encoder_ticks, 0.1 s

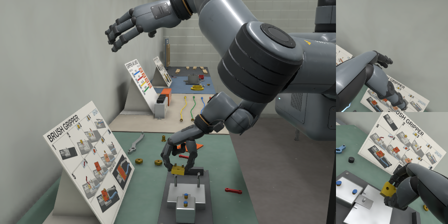R joints 13 39 -59 136 -9 -93 76, 419 -72 113, 9 4 -100, 99 -12 8, 33, tips 17 22 123, 26 71 124, 6 71 124, -13 42 57. L joints 77 57 -33 119 -127 89 -54, 540 2 500, 49 -68 -55, -80 -60 4, 96, tips 17 13 122, 29 -106 123, 6 -107 125, -18 -107 121. Torso joints 684. Base. Camera 444 855 505, 1 -97 -23, -100 -1 0
2196,2496,1378,3597,1940,989,2914,33,17,22,123,26,71,124,6,71,124,-13,42,57,2920,2698,1669,3399,603,3058,1431,96,17,13,122,29,-106,123,6,-107,125,-18,-107,121,684,0,0,2048

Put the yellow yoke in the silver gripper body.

2223,2431,1327,3559,1949,933,2908,18,19,40,119,25,62,122,6,61,122,-13,41,57,2920,2698,1669,3399,603,3058,1431,96,17,13,122,29,-106,124,6,-107,125,-18,-107,121,685,0,0,2048
